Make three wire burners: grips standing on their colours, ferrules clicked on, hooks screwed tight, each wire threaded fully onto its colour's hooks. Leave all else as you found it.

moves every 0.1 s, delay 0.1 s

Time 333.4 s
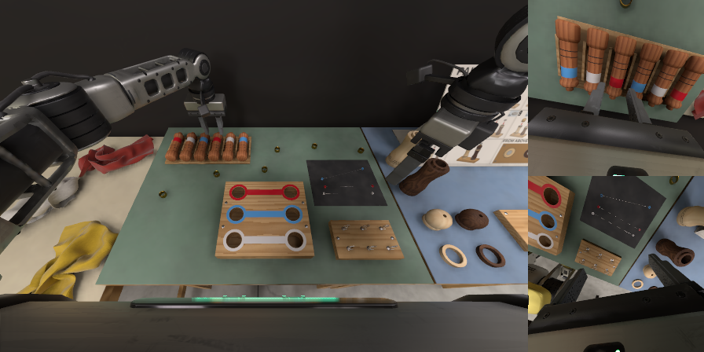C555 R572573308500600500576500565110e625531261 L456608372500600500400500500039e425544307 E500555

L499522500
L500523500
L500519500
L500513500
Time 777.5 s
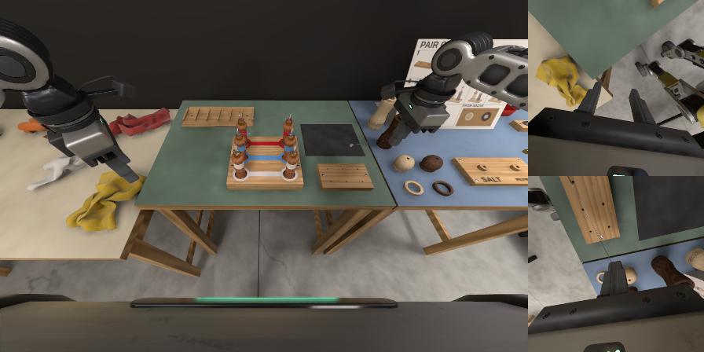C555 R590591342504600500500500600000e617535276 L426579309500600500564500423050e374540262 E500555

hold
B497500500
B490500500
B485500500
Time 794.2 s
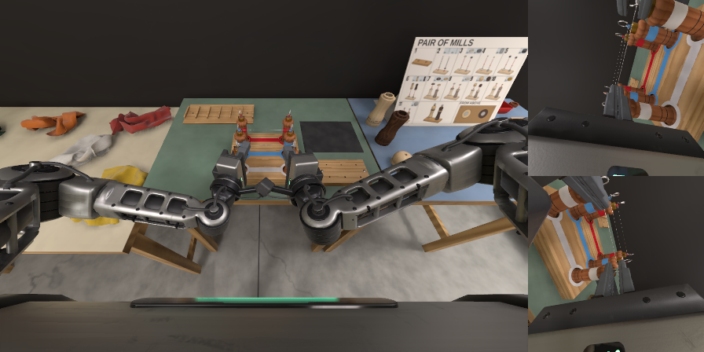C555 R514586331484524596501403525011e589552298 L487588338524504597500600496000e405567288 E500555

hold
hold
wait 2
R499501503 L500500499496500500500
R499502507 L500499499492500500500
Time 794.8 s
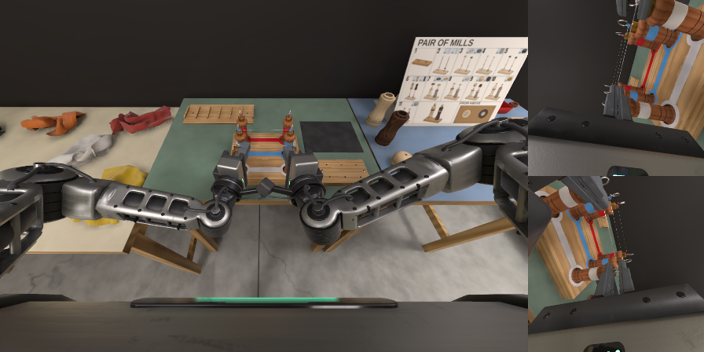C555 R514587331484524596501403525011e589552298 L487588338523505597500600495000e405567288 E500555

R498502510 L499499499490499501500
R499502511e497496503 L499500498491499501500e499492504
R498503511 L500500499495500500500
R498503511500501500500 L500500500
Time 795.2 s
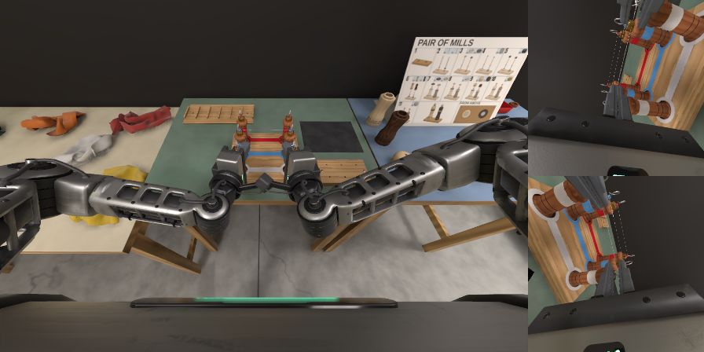C555 R513588335484524596501403524011e588551299 L487588337522517596499598482000e404564290 E500555

R498502510
R499502508
R500501504
R500500501501500500489
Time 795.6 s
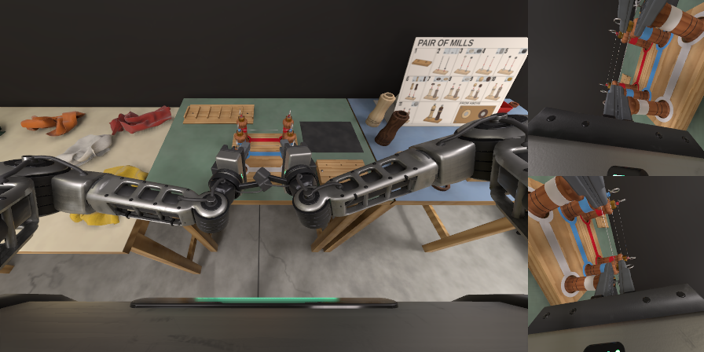C555 R512589339485524596501403525011e587551299 L487588338522518596500598482000e404564290 E500555

hold
hold
hold
R500500500498500500500 L500500500498500500500
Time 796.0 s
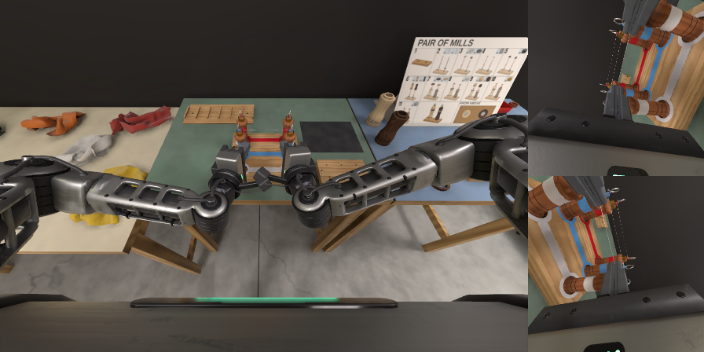C555 R512589339485523596501403524000e587551299 L487588338522518596499598482000e404564290 E500555

R500501499491500500500 L500500499491500500500
R500501499483500500500 L499500499482500500500
R500501498474500500500e509477502 L499499498474499500500
R500501497469500500500 L499499498469499501500
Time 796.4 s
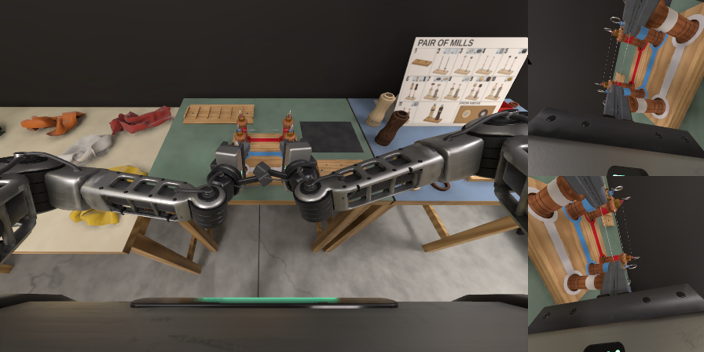C555 R512589339485540590501409541000e590546299 L487588337522535591500593464000e403560292 E500555

R501501496469500500500 L499499498469500501500
R500501496471500500500 L499500497471500500500
R500500497471500500500 L499500497472499500500e500479509
R501499497471500500500 L499499498471499500500
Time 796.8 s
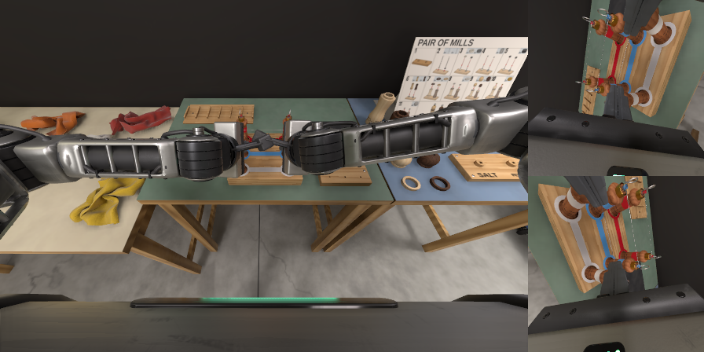C555 R512589337484575565501435576000e592537300 L487587336522570568499570428000e403550296 E500555

R501499497470500500500 L499499498469500501500
R501500497469500500500 L498499498468500501500
R500499498468500500500 L498499499468499501500
R501499497468500500500 L498499499468499501500
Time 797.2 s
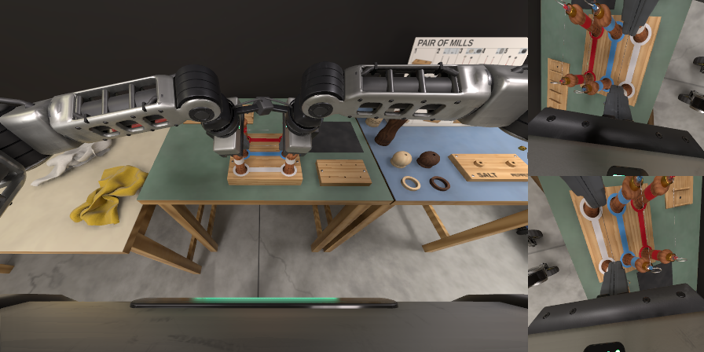C555 R511589336483595526501474596000e589533302 L487586336521593530499531405000e407545300 E500555

R501499497468500500500 L498499499468499500500
R501499497468500500500e475502511 L499499499468499500500
R501499498468499500500 L498499500468500501500
R501498498470499500500 L499499500470500501500
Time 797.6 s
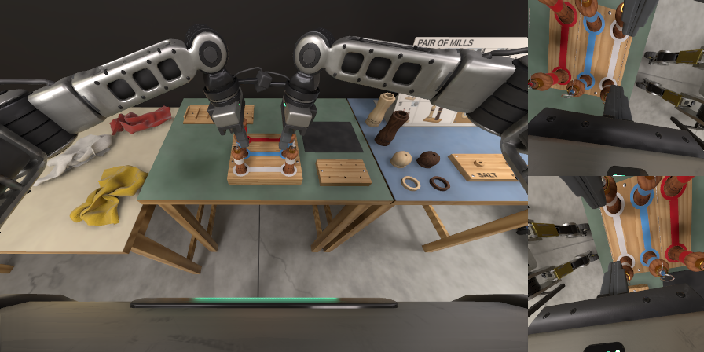C555 R511587335482596480501520598000e579534306 L487585335521597485500485401000e418544305 E500555

R501499498481500500500 L499499500481500501500
R501500499493500499500 L499500499494500501516
L499500499
hold
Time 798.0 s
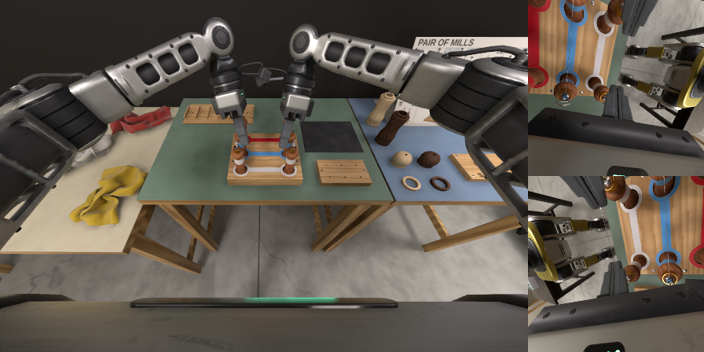C555 R511587334482589458500543590000e573536308 L487585335520591464500463407016e423544307 E500555

L500501501500499500500
L500501500503500500500
L500502501517501499500
L500503503533502498500
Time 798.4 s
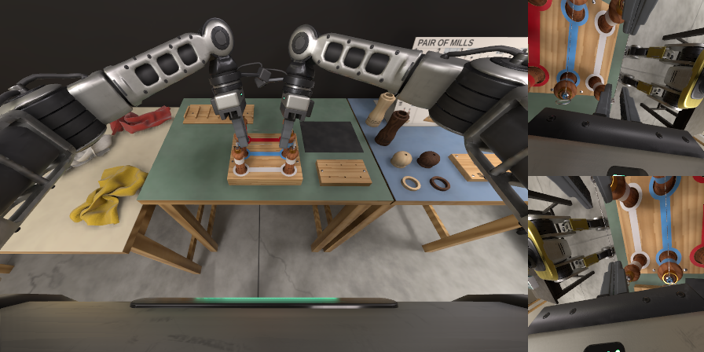C555 R511587334483589458500542591000e573536308 L486585335520593468500467405016e419544305 E500555

L500503504543502497500
L501502505548503497500e463501481
L502501504548504497500e467501481
R500500500 L503499502543504496500e476506483
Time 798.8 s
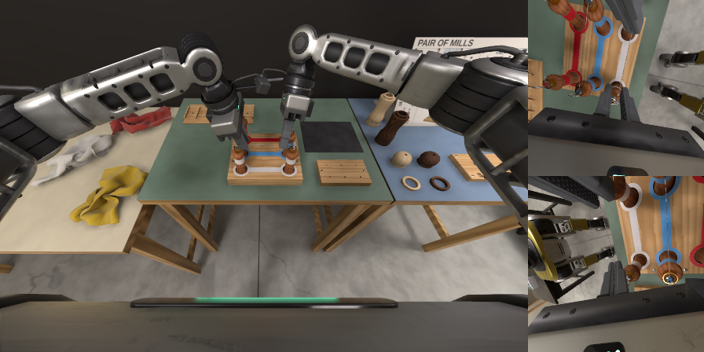C555 R511587334483589458500542591000e573536308 L487587337524593529496531405016e404545298 E500555

L503498502538503497500
L502498503536502497500
L501498503536502497500
L501498502535502498500
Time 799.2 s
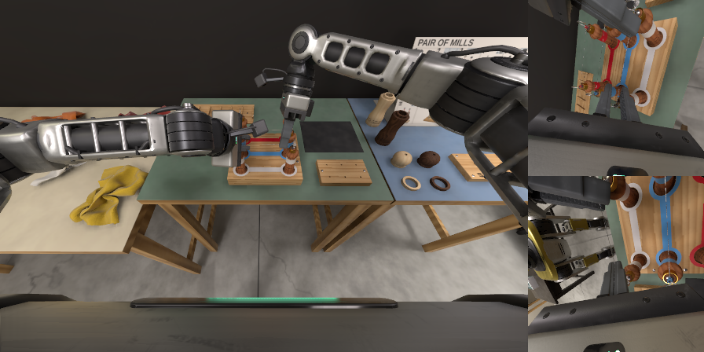C555 R511587334483589458500542591000e573536308 L487586338529566569495573432016e399550293 E500555

L501496502535502498500
L501496502535502498500
L501497501536502498500e501525484
L501497500534502498500
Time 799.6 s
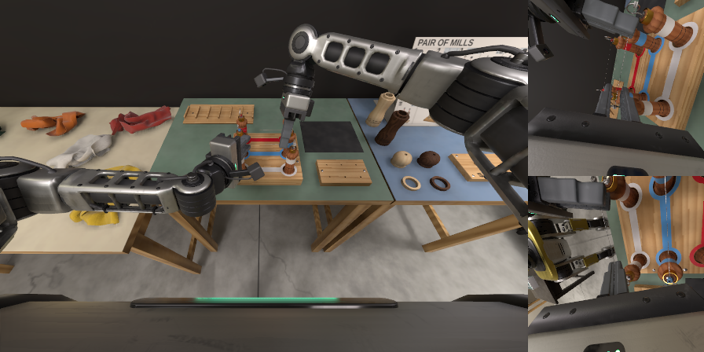C555 R511587334483589458500542591000e573536308 L488585339534518592497598482016e398566284 E500555

L501497499522502498500
L501498499509501499484
hold
L500499500
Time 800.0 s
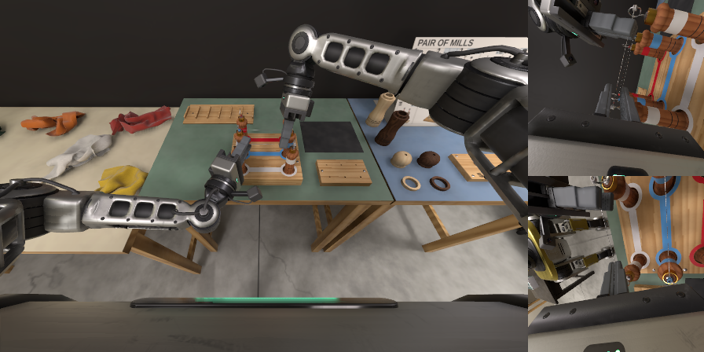C555 R511587334483589458500542591000e573536308 L488585338536493593499600508004e399569282 E500555

hold
hold
hold
hold
hold
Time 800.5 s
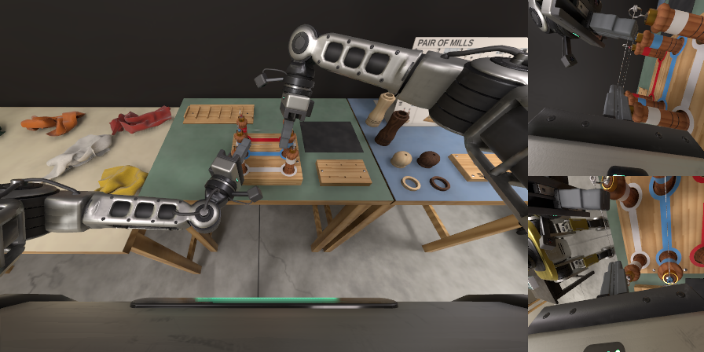C555 R511587334483589458500542591000e573536308 L488585338536492593499600508000e399569282 E500555

hold
L500499500
hold
hold
hold
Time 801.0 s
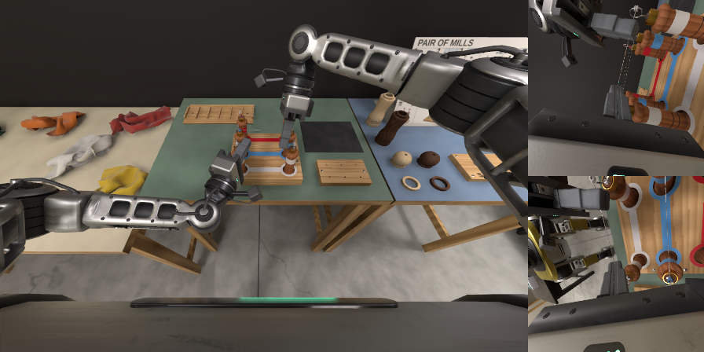C555 R511587334483589458500542591000e573536308 L488584338536492593499600508000e399569282 E500555

R500500500500500500516
hold
hold
hold
R500501501507500501500
